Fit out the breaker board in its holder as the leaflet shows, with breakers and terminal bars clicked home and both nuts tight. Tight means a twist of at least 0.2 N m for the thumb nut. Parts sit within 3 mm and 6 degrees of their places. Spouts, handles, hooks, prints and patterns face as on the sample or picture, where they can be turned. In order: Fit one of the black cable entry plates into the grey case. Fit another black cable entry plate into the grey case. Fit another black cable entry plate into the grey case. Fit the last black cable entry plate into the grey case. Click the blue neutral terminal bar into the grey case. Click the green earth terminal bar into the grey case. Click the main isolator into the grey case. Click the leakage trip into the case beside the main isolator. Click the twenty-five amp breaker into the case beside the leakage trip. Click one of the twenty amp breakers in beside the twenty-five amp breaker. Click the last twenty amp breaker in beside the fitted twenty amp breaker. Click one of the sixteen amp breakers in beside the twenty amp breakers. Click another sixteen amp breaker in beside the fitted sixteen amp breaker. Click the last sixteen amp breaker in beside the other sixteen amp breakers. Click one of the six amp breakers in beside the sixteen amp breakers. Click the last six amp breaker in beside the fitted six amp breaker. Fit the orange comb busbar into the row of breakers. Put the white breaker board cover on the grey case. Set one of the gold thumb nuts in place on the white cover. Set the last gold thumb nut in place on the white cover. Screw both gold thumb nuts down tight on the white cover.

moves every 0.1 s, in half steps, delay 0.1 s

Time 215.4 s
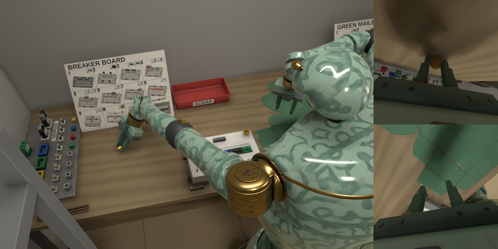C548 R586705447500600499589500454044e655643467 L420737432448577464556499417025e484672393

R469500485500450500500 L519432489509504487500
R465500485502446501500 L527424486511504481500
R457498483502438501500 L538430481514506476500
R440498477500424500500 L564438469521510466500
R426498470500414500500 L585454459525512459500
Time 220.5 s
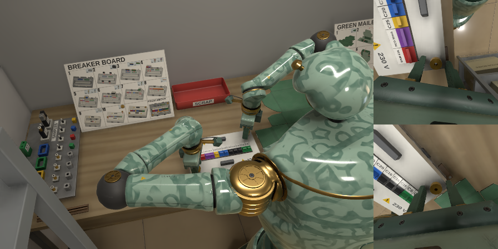C548 R549721432500600499530501595044e610643465 L500720392506600500480501402044e451652338

hold
hold
L502500501
hold
R500500500501500498470 L500500500500500500470
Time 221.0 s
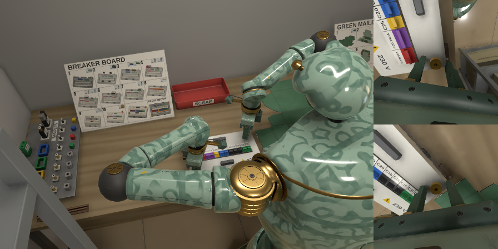C548 R549721432500600499530501595044e610643465 L500720392500600500478500403044e451651339

L501498498
hold
hold
R501498498501508503500 L503498499500508500500
R501500498501548503500 L503500499500548500500e499496502
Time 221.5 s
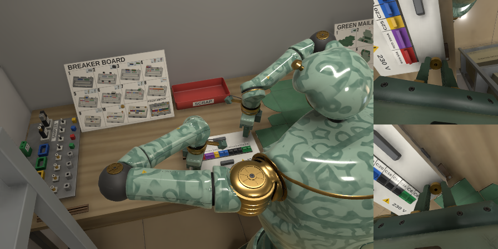C548 R549721433501600500531500595024e610643465 L500720392500600500477500403024e451651339

R501500498500592500500 L503500499500592500500
R501500498500616500500e506534505 L501502498500616500500
R501502498500622500500 L501502498498622499500
R501502498500620500500 L501502498497622501500
R501502498500622500500 L501500498500622500500
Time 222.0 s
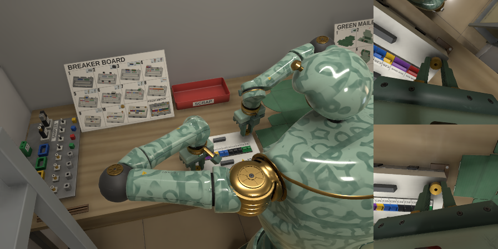C548 R549721433500600500593500537024e611649466 L500721392500600500411500455024e451653339

R501502498500622500500 L501500498500622500500
R499502497499622502500e507542499 L501500498499624502500
R499502497499622502500 L501500498499622502500
R499502497500620500500 L501500498500620500500
R499502497500622500500 L501500498500622500500
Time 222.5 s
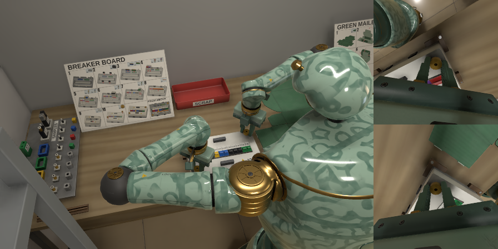C548 R549721433500600500576500435024e613658466 L500721392500600500420500560024e452655339

R499502497502620501500e505544494 L501500498500620500500
R499502497501620503500 L501500498500620500500
R499502497501620503500 L501500498499620502500
R498502499499622502500 L501500498499620502500
R498502499500622500500 L500500500500620500500
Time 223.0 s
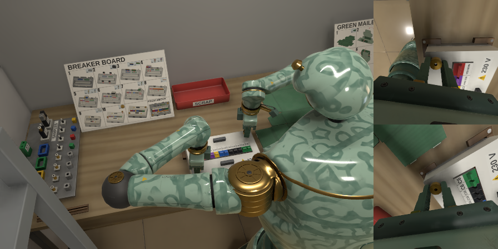C548 R549721432500600500477500403024e614667465 L500721392499600500517500599024e452658338

R498502499502620501500e498518495 L500500500498620499500
R498502499502620501500e498504499 L500500500498620499500
R498502499500620500500e500500500 L500500500500622500500
R498502499500620500500e500502500 L500500500500620500500
R500502500502622501500e500500500 L500500500500622500500
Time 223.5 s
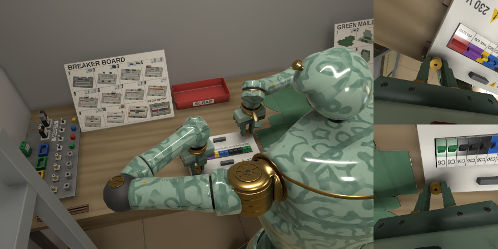C548 R549721432500600500403500475024e614672464 L500721392500600500595500530024e452661337

R500502500502622501500e500500500 L500500500500622500500
R500502500500622500500e500498500 L500500500500620500500
R500502500500620500500e498504499 L501500498500620500500
R500502500500620500500e499510497 L501500498500620500500
R500502500500614500500 L501500498500614500500
